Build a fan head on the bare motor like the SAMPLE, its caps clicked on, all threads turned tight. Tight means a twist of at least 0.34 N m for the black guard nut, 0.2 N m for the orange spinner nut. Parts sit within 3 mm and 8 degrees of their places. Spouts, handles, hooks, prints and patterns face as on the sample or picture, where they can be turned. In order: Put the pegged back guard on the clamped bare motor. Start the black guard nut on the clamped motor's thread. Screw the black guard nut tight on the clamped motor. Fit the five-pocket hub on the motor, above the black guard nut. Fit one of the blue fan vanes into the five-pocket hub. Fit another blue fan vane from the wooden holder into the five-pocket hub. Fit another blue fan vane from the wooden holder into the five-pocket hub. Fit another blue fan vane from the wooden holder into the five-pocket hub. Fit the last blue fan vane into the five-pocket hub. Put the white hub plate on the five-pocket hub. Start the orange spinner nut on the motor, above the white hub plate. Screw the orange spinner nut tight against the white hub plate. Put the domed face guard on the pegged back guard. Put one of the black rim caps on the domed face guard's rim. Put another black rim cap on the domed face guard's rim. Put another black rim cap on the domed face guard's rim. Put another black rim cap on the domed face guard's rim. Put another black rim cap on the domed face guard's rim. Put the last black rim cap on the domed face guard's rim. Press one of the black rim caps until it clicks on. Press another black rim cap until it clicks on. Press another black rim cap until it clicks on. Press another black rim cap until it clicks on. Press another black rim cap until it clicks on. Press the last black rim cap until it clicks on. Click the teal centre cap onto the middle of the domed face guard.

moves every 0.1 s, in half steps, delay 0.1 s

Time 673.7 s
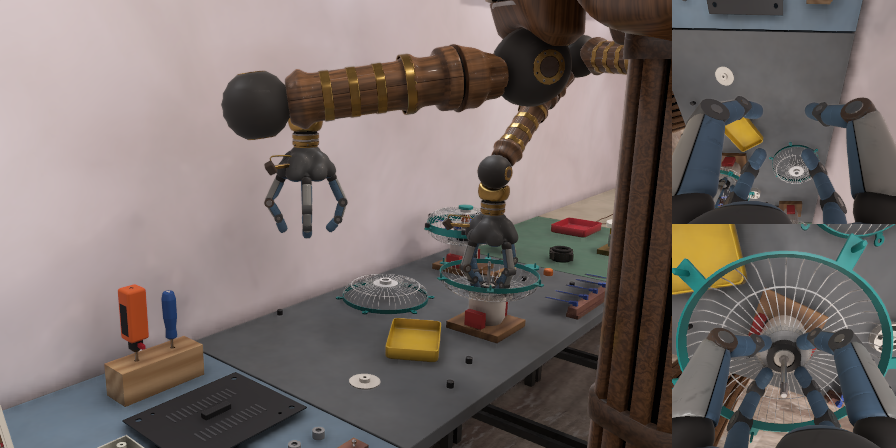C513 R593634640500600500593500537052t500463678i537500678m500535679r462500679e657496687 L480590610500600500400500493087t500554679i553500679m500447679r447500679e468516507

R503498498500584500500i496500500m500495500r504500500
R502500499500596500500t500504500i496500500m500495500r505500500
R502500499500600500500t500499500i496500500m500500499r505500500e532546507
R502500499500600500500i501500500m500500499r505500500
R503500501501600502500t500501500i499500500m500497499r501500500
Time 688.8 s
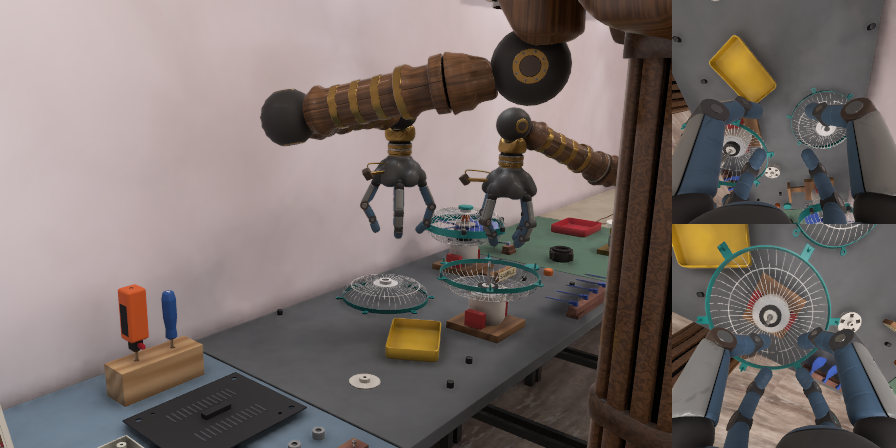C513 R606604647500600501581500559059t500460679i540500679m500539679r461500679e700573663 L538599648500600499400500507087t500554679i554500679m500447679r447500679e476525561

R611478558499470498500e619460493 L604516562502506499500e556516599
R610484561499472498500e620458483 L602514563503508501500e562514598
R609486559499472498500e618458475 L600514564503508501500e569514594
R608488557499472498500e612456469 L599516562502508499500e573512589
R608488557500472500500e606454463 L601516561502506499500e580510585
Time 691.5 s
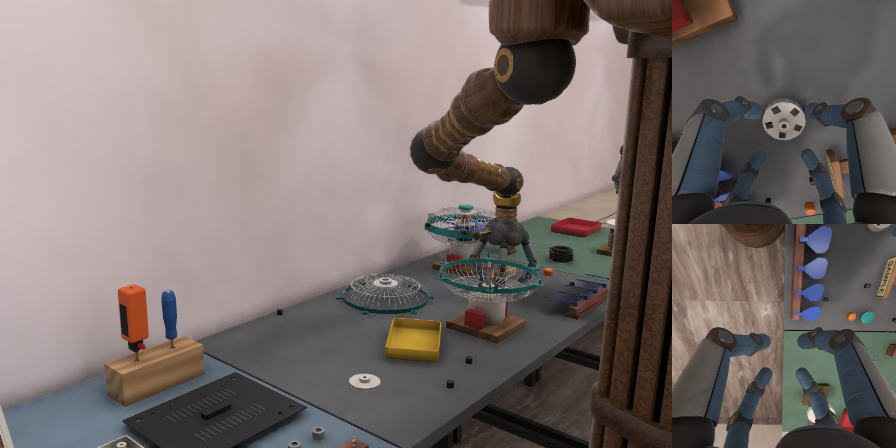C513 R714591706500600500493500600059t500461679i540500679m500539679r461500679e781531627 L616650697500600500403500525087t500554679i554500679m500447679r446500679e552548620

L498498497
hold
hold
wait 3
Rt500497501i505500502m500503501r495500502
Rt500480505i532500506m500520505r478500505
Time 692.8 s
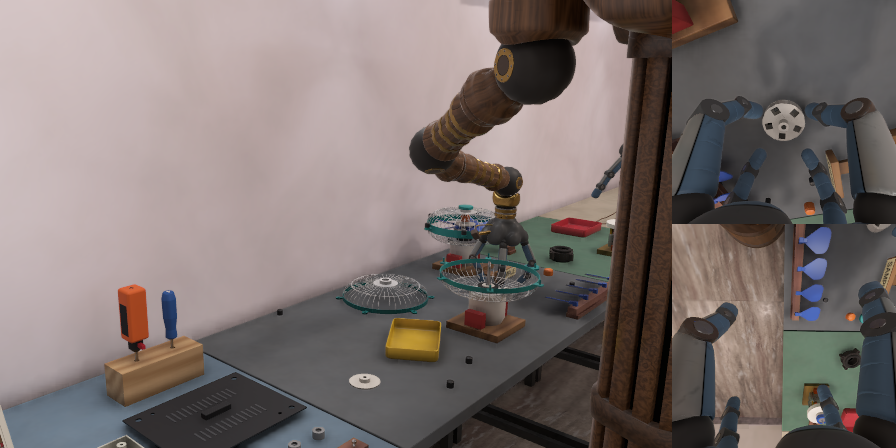C513 R713591706500600500493500600184t500398681i635500666m500602681r372500671e781531627 L616650697500600500403500525087t500554679i554500679m500447679r446500679e552548620

Ri507500494r486500489
Rt500499499
Rt500508500m500497500 L498500497
Rt500514500m500492500 L498512497
Rt500512500m500489500 L499524494500502500500
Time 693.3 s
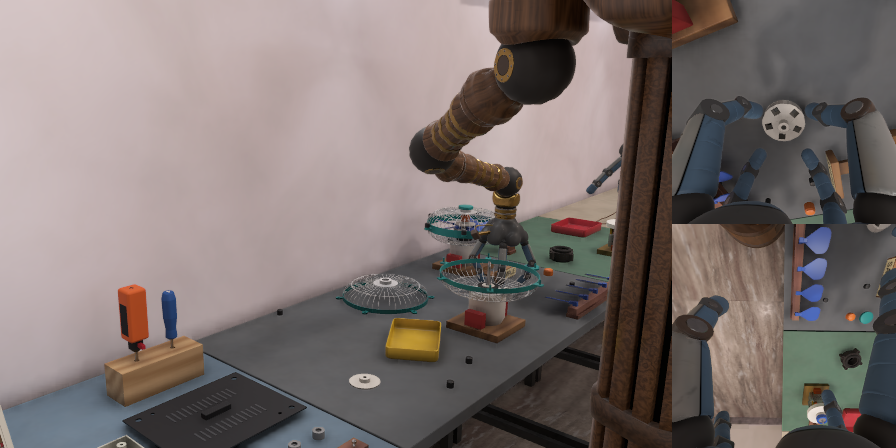C513 R713591706500600500493500600193t500394679i646500658m500607679r355500658e781531627 L616650697500600500403500525087t500554679i554500679m500447679r446500679e552548620

Rt500509500m500490499 L500536493
Rt500506500m500490499 L500540496
Rt500504500m500489500 L500532496
Rt500505500m500488500 L499518498
Rt500506500m500488500 L498508497
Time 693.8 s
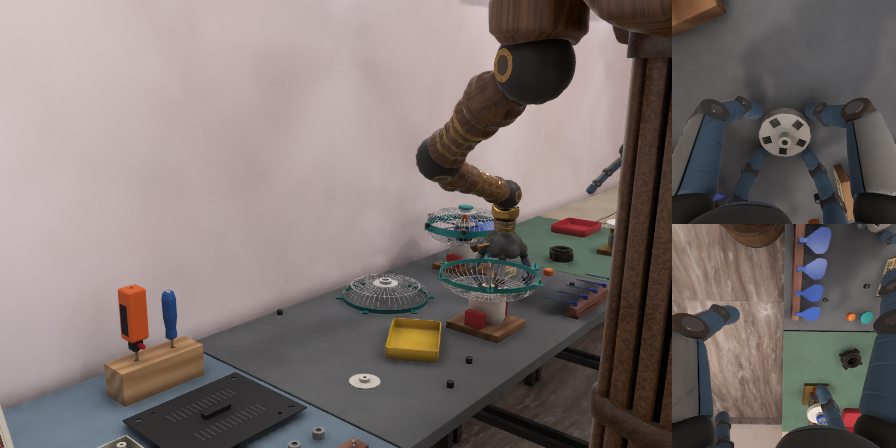C513 R713591706500600500493500600161t500408679i646500657m500589679r355500658e781531627 L616660697500600500403500526087t500554679i554500679m500447679r446500679e556552619

Rt500508500m500489500 L498502497
Rt500508500m500488500
Rt500508500m500488500 Lm500499500
Rt500507500m500488500
Rt500508500m500488500 Lt500501499
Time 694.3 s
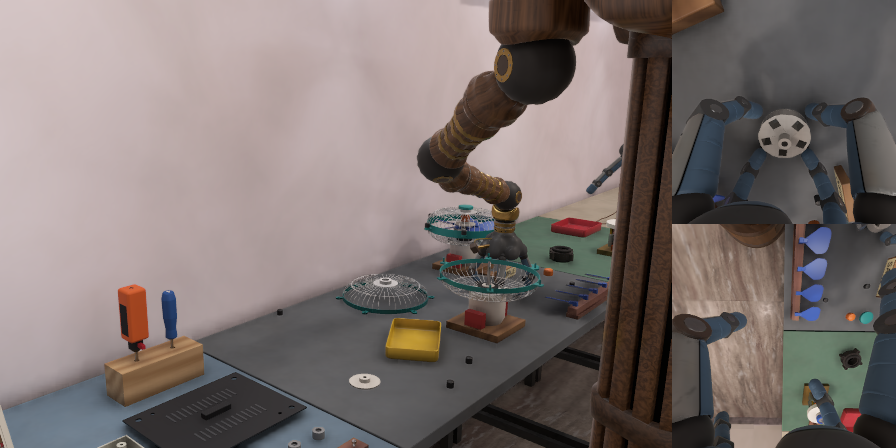C513 R713591706500600500493500600131t500420679i646500657m500571679r355500658e781531627 L616660697500600500403500526087t500554679i554500679m500446679r447500679e556553618

Rt500508500m500488500 Lm499499500
Rt500508500m500488500
Rt500511500m500488500 Lr499501500
Rt500512500m500488500 Lt500499501
Rt500512500m500488500 Lr499501501
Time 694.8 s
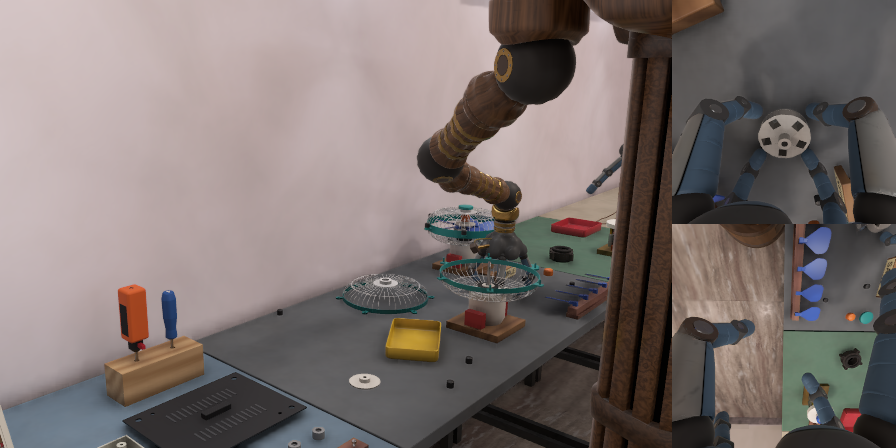C513 R713591706500600500493500600098t500434679i646500657m500553679r355500658e781531627 L616660697500600500403500526089t500554678i554500679m500446679r447500678e556553618

Rt500512500m500488500
Rt500513500m500487500 Lt500499500m500500501
Rt500513500m500487500 L498500497t500494499i495500500m500504500r505500500
Rt500513500m500487500 Lt500494500m500505500
Rt500513500m500487500 L498500497t500495500i495500500m500505500r505500500
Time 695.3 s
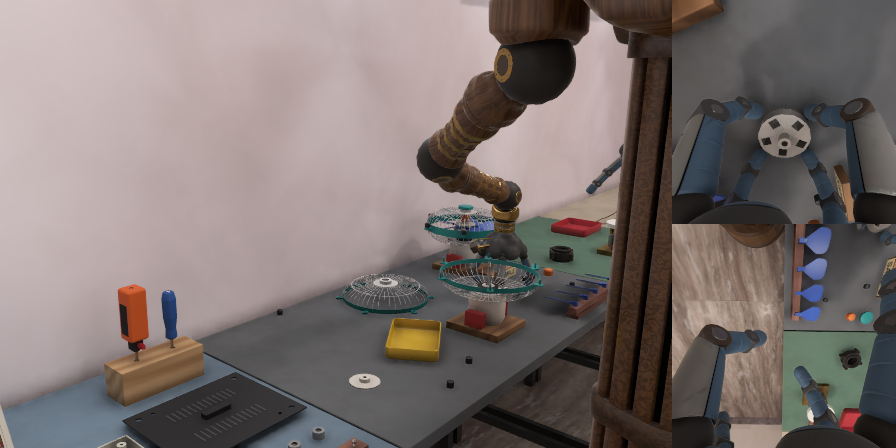C513 R713591706500600500493500600059t500455679i646500657m500534679r355500658e781531627 L616660697500600500403500526083t500550679i552500679m500447679r448500679e556553618

Rt500513499m500494499 Lt500496500i495500500m501505500r505500500
Rt500513499m500494499 Lt500495500m501505500r505500500
Rt500512500 Lt500495500i495500500m500505500r505500500
Rt500501499i499500501m500495498 L500498496t500495500i496500500m500505500r505500500
Rt500499500i501500500m500499500 Lt500501500i499500500m500501500r505500500
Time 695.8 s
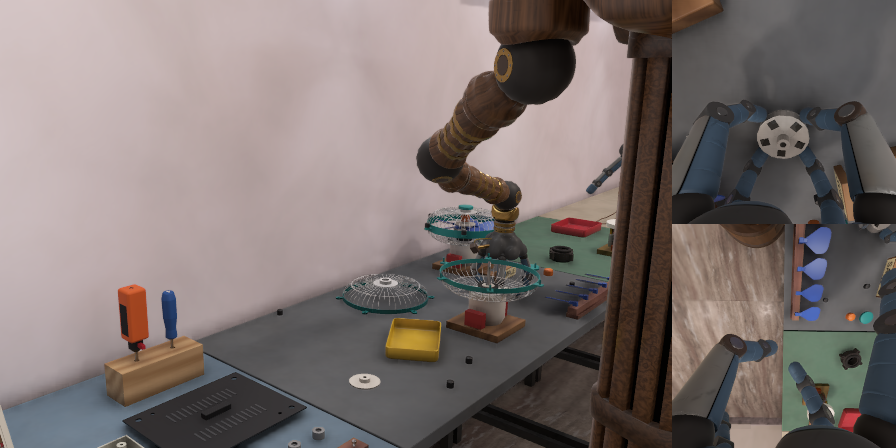C513 R713591706500600500493500600028t500475679i646500658m500522678r355500658e781531627 L616660697500600500403500526070t500543679i546500679m500454679r455500679e556553618

Rt500502500 Lt500495498i493500498m500508498r508500498
Rt500508498i497500502m500494497r502500502 Lt500487495i483500494m500518493r517500493
Rt500512495i494500505m500485492r506500505 L498496497t500480492i473500489m500527489r526500489
Rt500501501i502500498m500501501r499500500 L498488497r526500489e504488507
Rt500499501i505500495m500501501r499500499 L499464498
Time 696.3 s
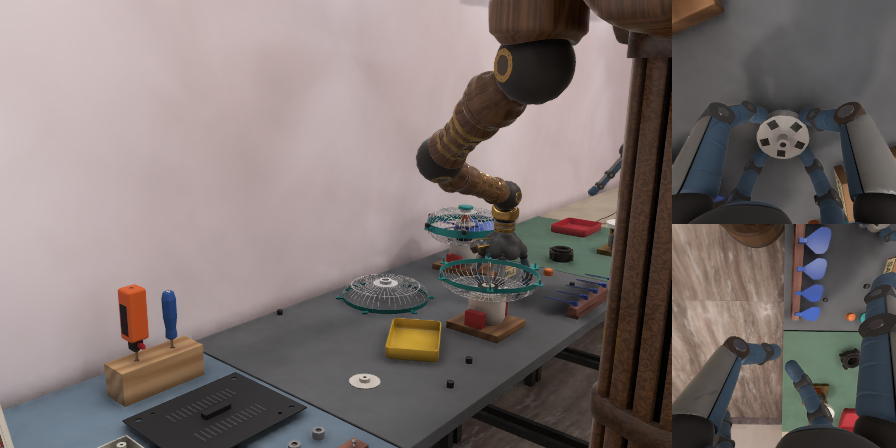C513 R713591706500600500493500600012t500482676i639500664m500513674r358500660e781531627 L616659697500600500403500526067t500542678i544500678m500455678r457500678e555552619

Rt500495503i507500494m500508505r496500497 L499440498
Rt500499501i503500497 L501412497
Rt500499501i505500496m500504502r499500499 L500394496e473454513
Ri504500496 L495384491e466446513
L493384481498504501500e463448508
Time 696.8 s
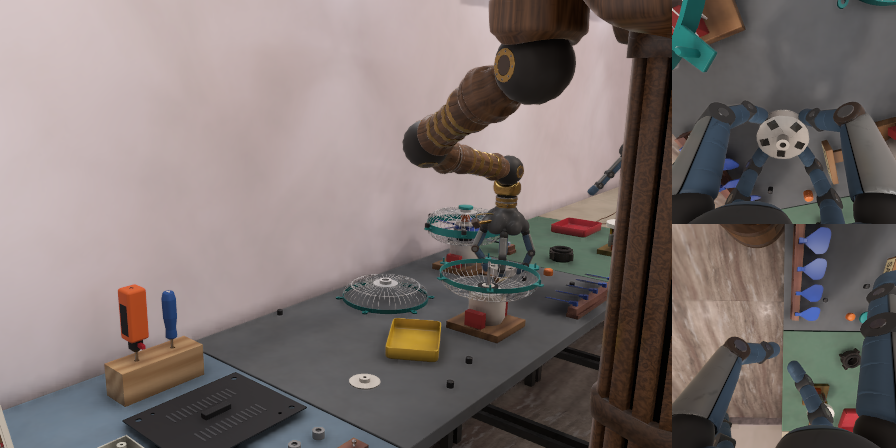C513 R713591706500600500493500600023t500478679i642500661m500521679r354500658e781531627 L616639696500600501403500526067t500542678i544500678m500455678r457500678e548544620

Ri505500496 L488390463497508499500e451452499
Ri503500497 L479398445497512499500e442456492
Ri503500497 L469416423498518501500e431466480
L464434407498522501500e424476470
L460456396497522499500e424488461
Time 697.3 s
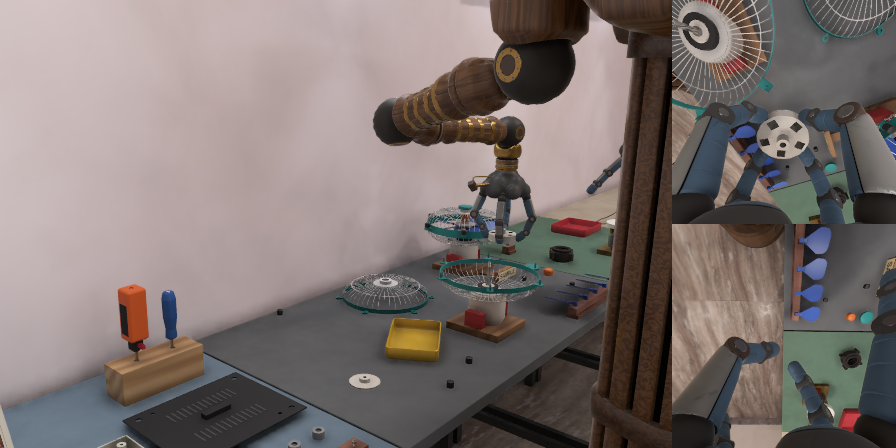C513 R713591706500600500493500600024t500478679i646500658m500522679r354500657e781531627 L610613683500600501407499537067t500542678i544500678m500455678r457500678e531532618

L458472393497524499500e425494456
L457482388497526499500e428496452
L457488388496526500500e434498451
L459490394496524500500e441498451
L463490401497522499500e447494453
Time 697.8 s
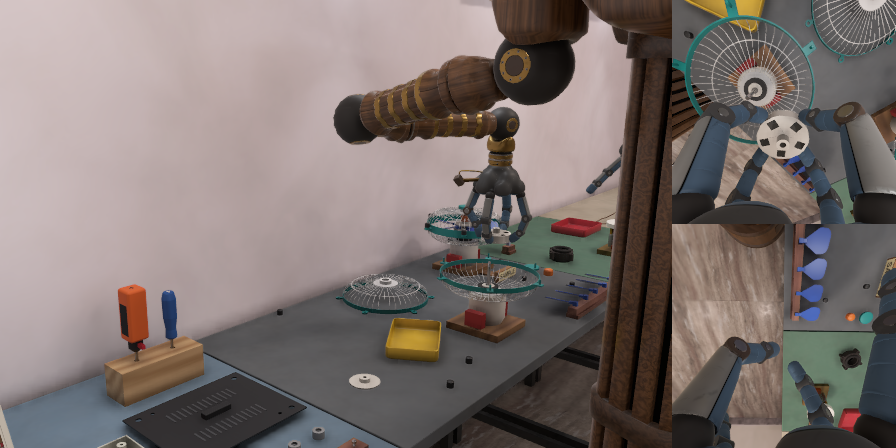C513 R713591706500600500493500600024t500478679i646500657m500522679r354500657e781531627 L599606654500600501418500557067t500542678i544500678m500455678r457500678e509529605

L471492422497518499500
L481494448498512501500
L491498473
hold
L498500497
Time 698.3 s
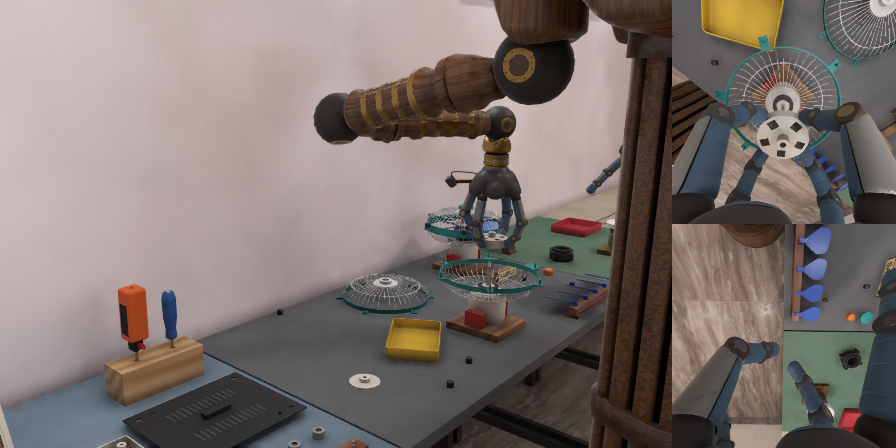C513 R713591706500600500493500600024t500478679i646500657m500522679r354500657e781531627 L593605640500600501424499566067t500542678i544500678m500455678r457500678e499528596

L498498497497500499500
hold
hold
hold
hold
hold
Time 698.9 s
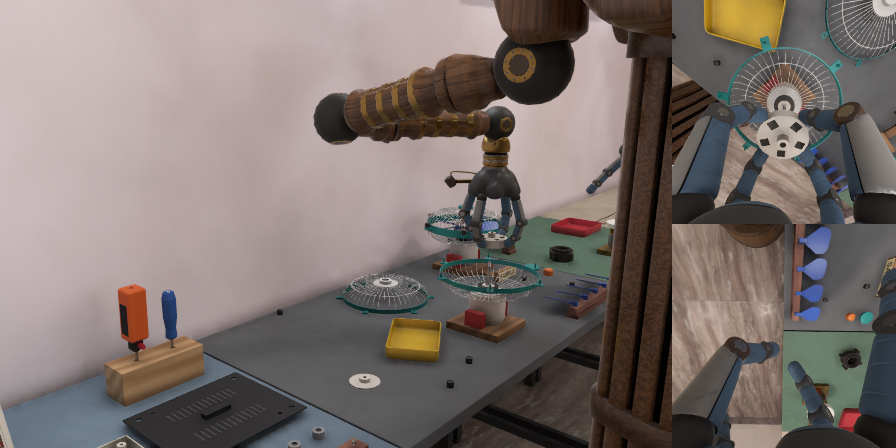C513 R713591706500600500493500600024t500478679i646500657m500522679r354500657e781531627 L593605639500600499424501566067t500542678i544500678m500455678r457500678e499528596

L499508498
L499520498
L499534498
L498542497
L498538497
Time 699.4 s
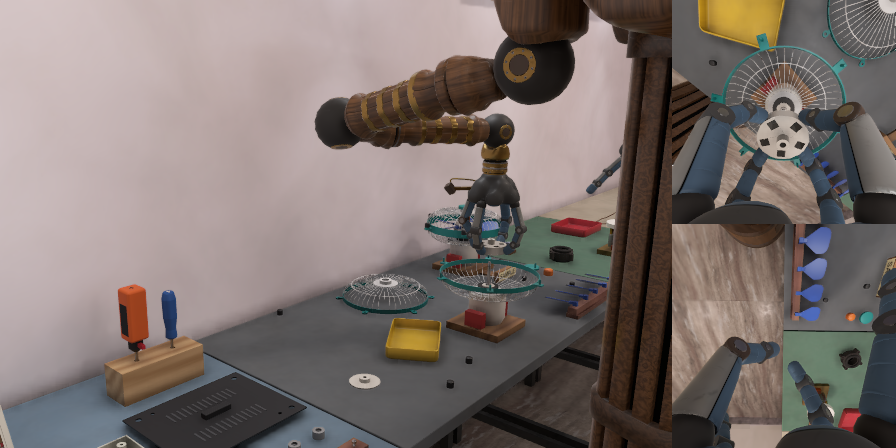C513 R713591706500600500493500600024t500478679i646500657m500522679r354500657e781531627 L593611640500600499424501566067t500542678i544500678m500455678r457500678e499531595

L498528497
L498520497
L499514498
Lt500483493m499526489r525502489
hold
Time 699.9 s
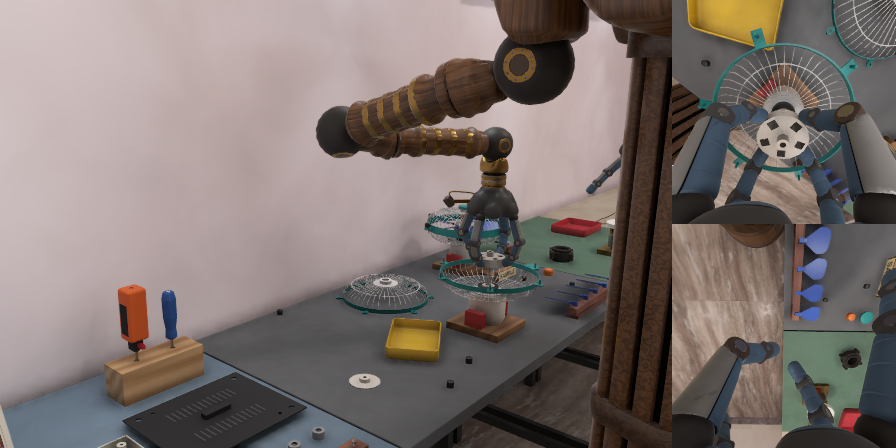C513 R713591706500600500493500600024t500478679i646500657m500522679r354500657e781531627 L593617640501600499424501566067t500542678i544500678m500455678r457500678e500535594

hold
L500514496
L500530496
L499544498e507518500
L499558498t500482493m500525490r525499490e509522499
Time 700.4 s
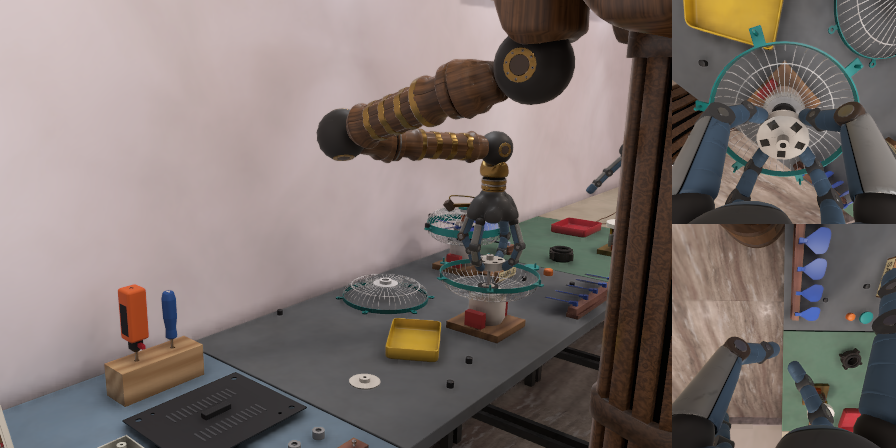C513 R713591706500600500493500600024t500478679i646500657m500522679r354500657e781531627 L593620640500600500424501566066t500542678i544500678m500456678r457501678e500537594

L499552498
L499526498
L500510496
hold
hold
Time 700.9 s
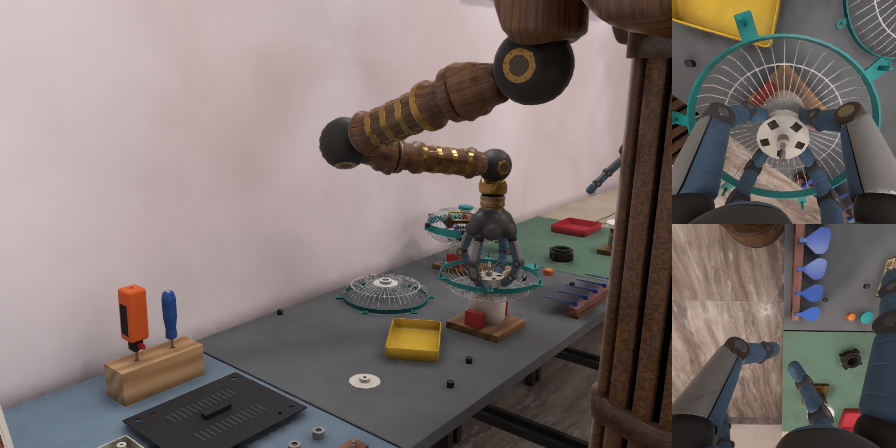C513 R713591706500600500493500600024t500478679i646500657m500522679r354500657e781531627 L593630640500600499424501566067t500542678i544500678m500456678r457500678e501541593

hold
L499500498t500486495i481500493m500520493r520500493
Lt500495498i493500498m500507498r507500498
Lt500501500i501500500m500499500r499500500
Lt500501500i501500500m500499500r499500500
Lt500502500i501500500m500499500r499500500
Lt500502500i502500500m500499500r498500500
Lt500506500i504500500m500496500r495500500
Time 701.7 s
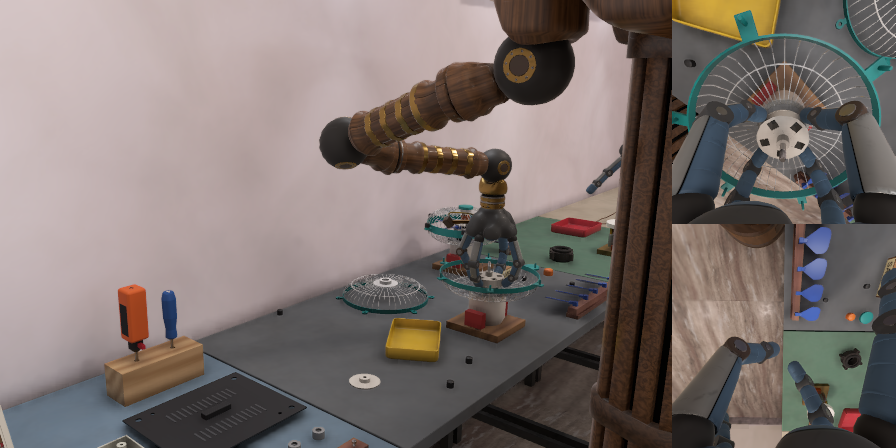C513 R713591706500600500493500600024t500478679i646500657m500522679r354500657e781531627 L593630640500600500424501566072t500545678i547500678m500453678r455500678e501541593

Li505500500m500495500r495500500
Li503500500m500497500
hold
R497500495500498500500 L499496498
R491506489500490500500 L499486498
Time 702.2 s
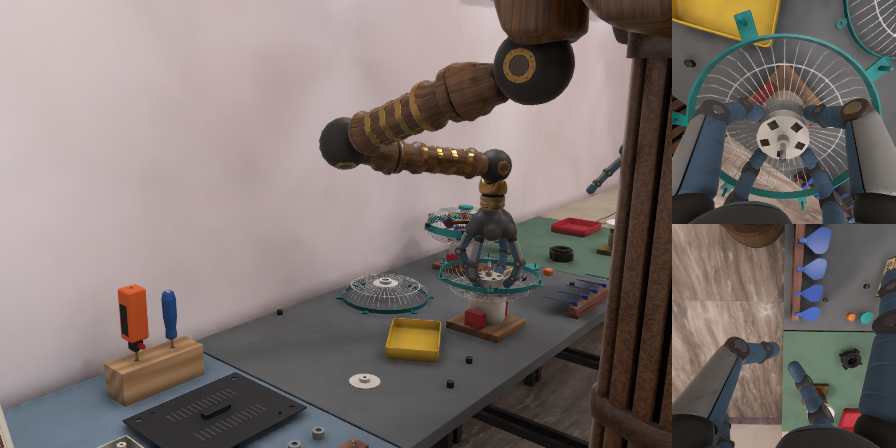C513 R713591706500600500493500600024t500478679i646500657m500522679r354500657e781531627 L593630640500600499424501566081t500550678i551500678m500449678r450500678e501541593

R483514482501478502500 L500474496t500501500
R467526471503460501500 L500460496
R451538457503444501500e497510499 L495448496
R445546449504434502500e496512498 L477434488
R441550447504428502500e496516498 L454426476
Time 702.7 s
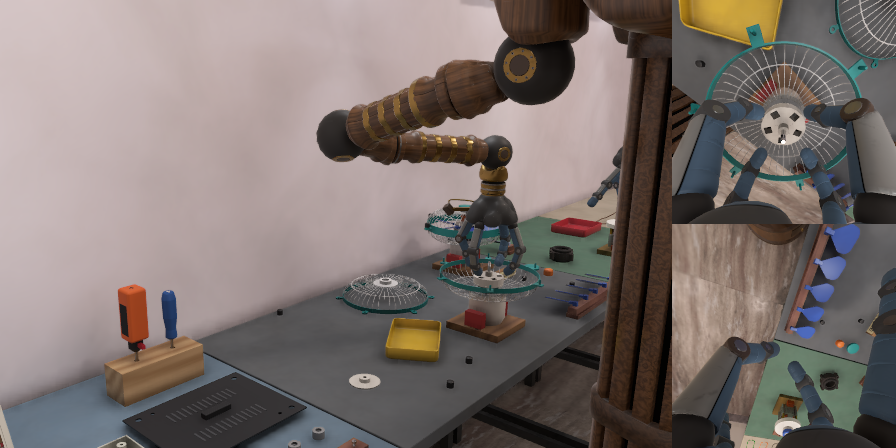C513 R705598699499600501459499591024t500478679i646500657m500522679r354500657e781533626 L592620639500600500425501566082t500551678i551500678m500449678r449500678e500537593

R437552444505426501500e492518502 L425432463
R437552444505424501500e492512507 L400446452
R437552444505424501500e489508513 L389462445
R437552444504426500500 L384472445
R440552445504426500500 L384476445
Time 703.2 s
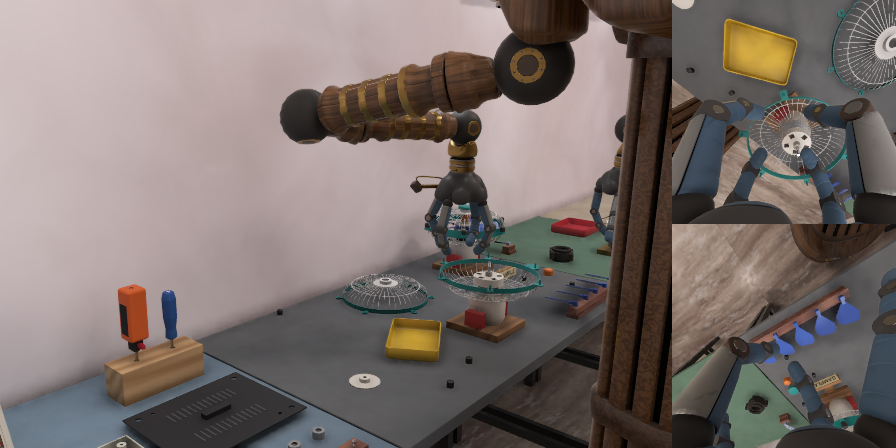C513 R686615683496600504406495535024t500478679i646500657m500522679r354500657e778537627 L565605627501600500425500566082t500551678i551500678m500449678r449500678e479524568

R441552447505426501500 L384478445e446460381
R441552447505426501500 L386478444e454454378
R440552445506426499500 L386478444
R440554445508428498500 L384478445
R439558448509428499500 L384478445
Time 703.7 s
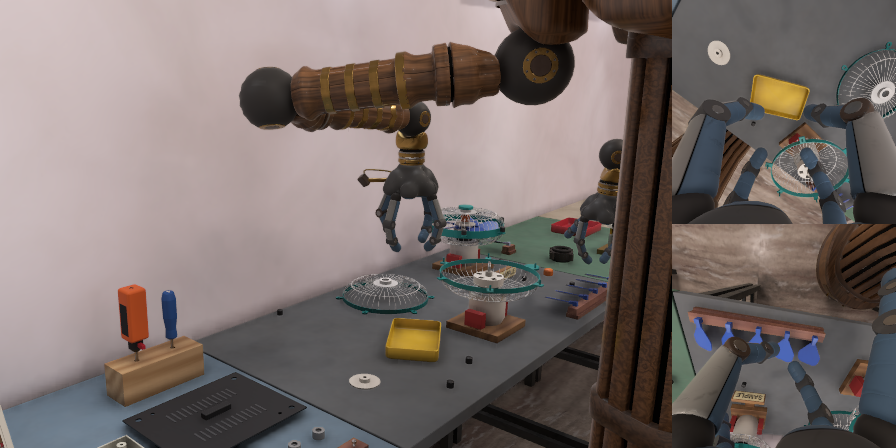C513 R671629671494600506404496471024t500478679i646500657m500522679r354500657e774538634 L537599614501600500425501566082t500551678i551500678m500449678r449500678e468515540

R443560450507432500500 L386478444
R449558456506440499500 L386478444e499462384
R464548470503460498500 L386478444e506462392
R481534483503478501500 L387478446e511468401
R493518492 L393478449e514470417
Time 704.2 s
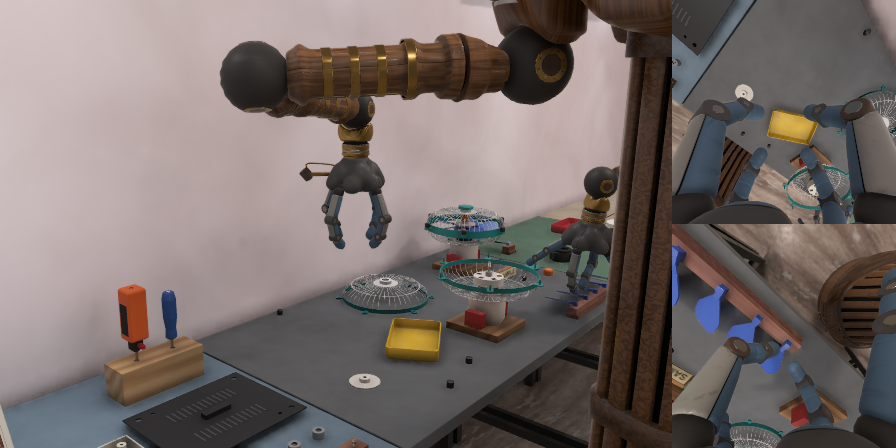C513 R658644660492599508432500427024t500478679i646500657m500522679r354500657e763541647 L505594599501600500425501566082t500551678i551500678m500449678r449500678e467505507

R501504497500498500500 L405478453
L430484464
L455490478
L480496489
hold
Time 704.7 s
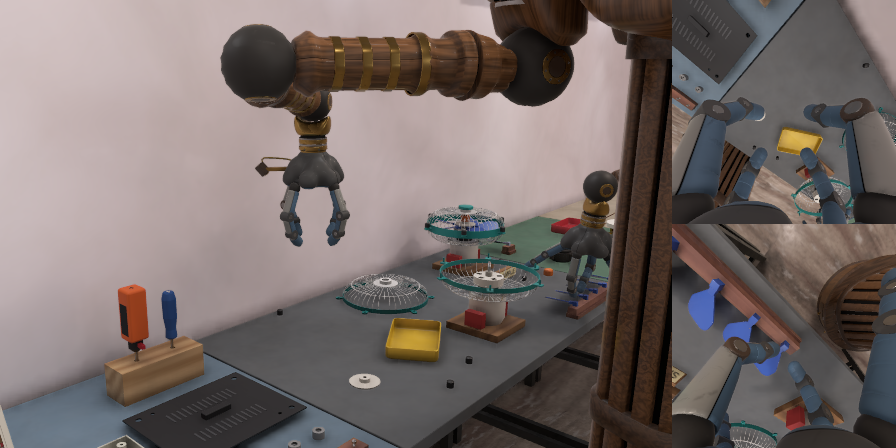C513 R657645660491599508434500425024t500478679i646500657m500522679r354500657e762542648 L485590590501600500425501566082t500551678i551500678m500449678r449500678e471500488

hold
hold
R501498497
hold
R502498499 L504500500
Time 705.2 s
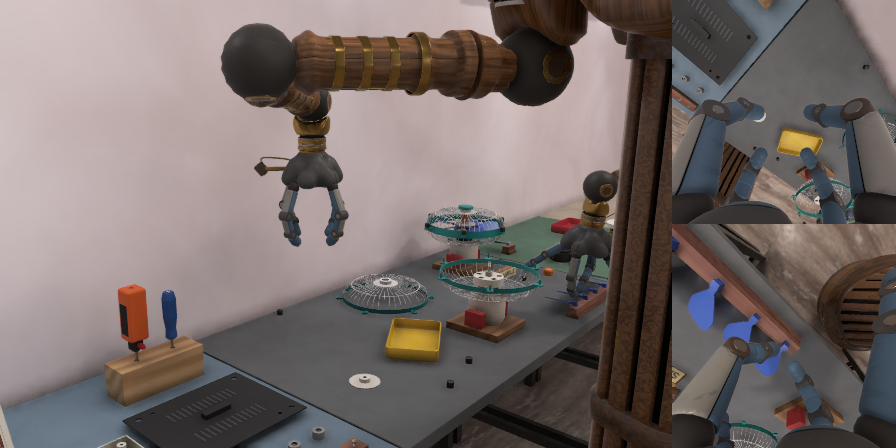C513 R657645660491599508433500425024t500478679i646500657m500522679r354500657e762542648 L485590590501600500424501566082t500551678i551500678m500449678r449500678e471500489

hold
hold
R502500499 L503498498
hold
hold
hold
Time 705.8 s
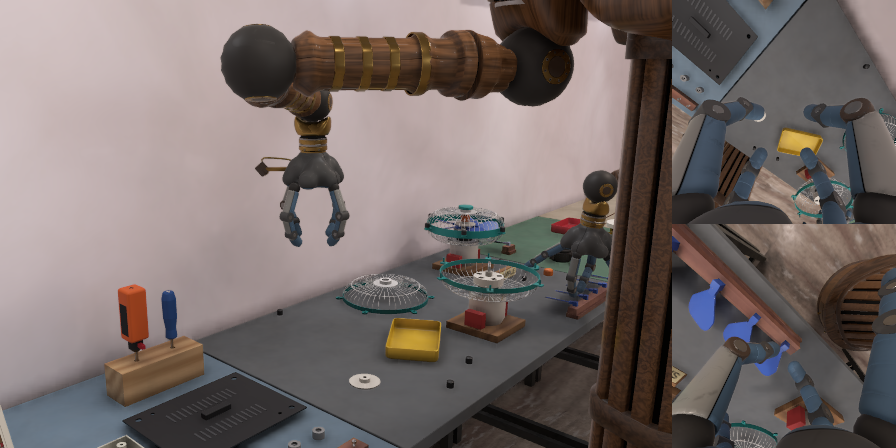C513 R657645660491599508433500425024t500478679i646500657m500522679r354500657e762542648 L485590590501600500424501566082t500551678i551500678m500449678r449500678e470500489

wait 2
R502508499
R502516499
R500526500
R499530503
R499524503
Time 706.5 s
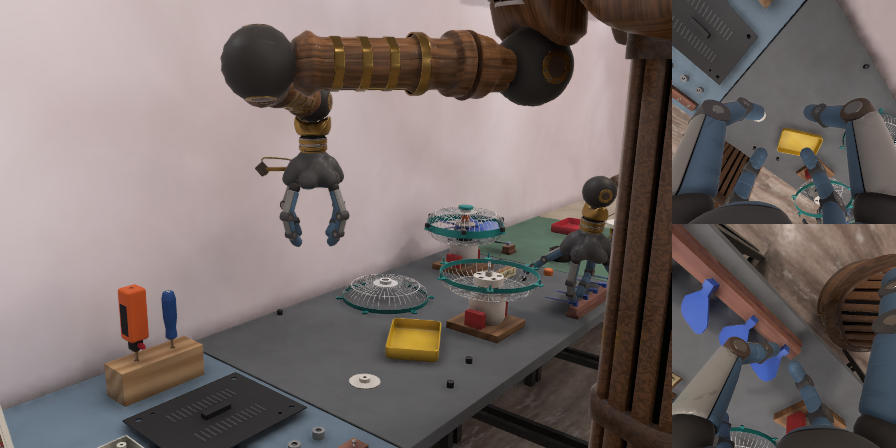C513 R657650660491599508433500425024t500478679i646500657m500522679r354500657e761545647 L485590590501600500424501566082t500551678i551500678m500449678r449500678e470500489

R500516500
hold
hold
R502500499
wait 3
L502498499
R503502501
hold
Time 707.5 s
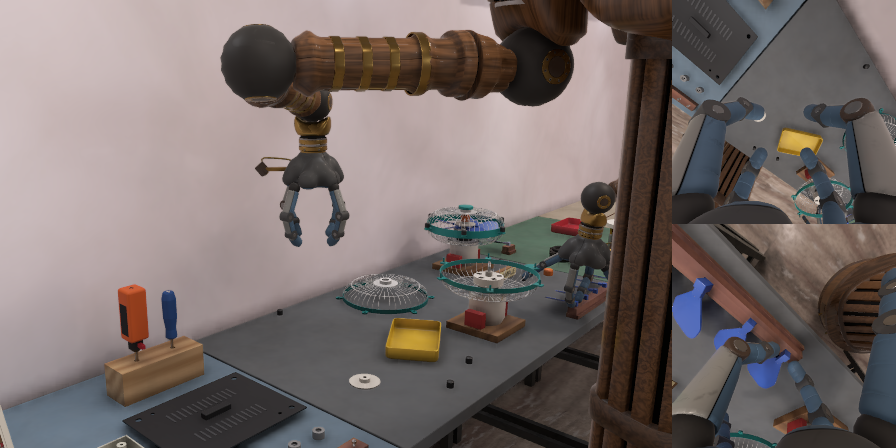C513 R657653660491599508433500425024t500478679i646500657m500522679r354500657e760546647 L485590590501600500424501566082t500551678i551500678m500449678r449500678e470500489

hold
Rt500504500m500495500
hold
Rt500505500m500495500
Rt500505500m500495500
Rt500504500m500495500
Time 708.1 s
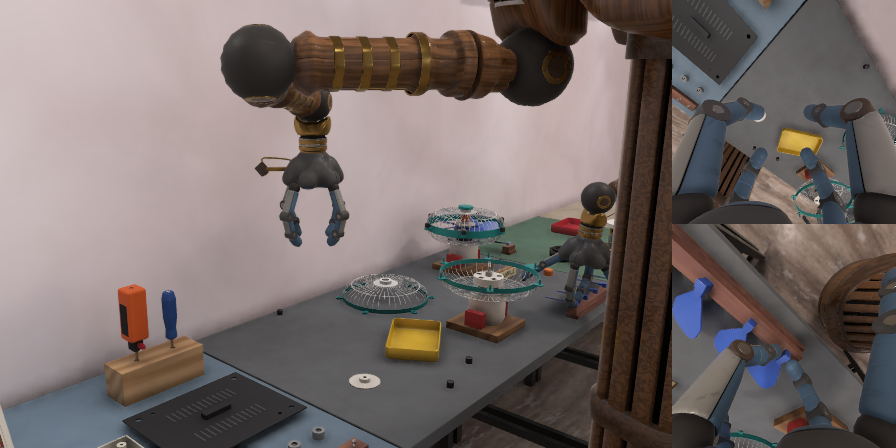C513 R657653661491599508433500425014t500483679i646500657m500517679r354500657e760546647 L485590590501600500424501566082t500551678i551500678m500449678r449500678e470500489

Rt500505500m500495500
Rt500501499m500499499
Rt500504497i497500502m500493496r503500502
Rt500508495i493500506m500488492r507500506
Rt500510494i492500506m500486491r508500506
